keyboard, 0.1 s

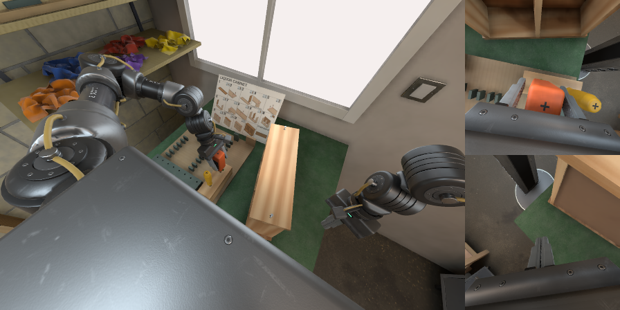R 293 518 98, -22 97 -12, -47 0 88, 0. L -54 575 360, 29 94 -19, -54 0 -84, 66. Base. Head 34 55. Camera 762, 0 82 57, 100 0 0

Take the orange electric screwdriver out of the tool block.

R> z5 L> x40
